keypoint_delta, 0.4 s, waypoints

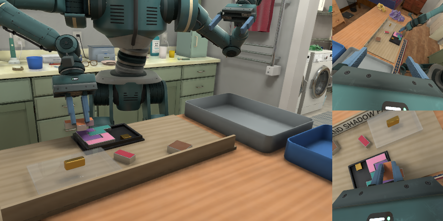R -217 270 669, 26 83 -49, -89 1 -46, 24. L 211 24 964, -54 53 -65, -78 -2 63, 110. Base. Camera 355, 2 33 94, 100 -5 0

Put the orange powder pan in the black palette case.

R505500493530499550563498529 L500500500
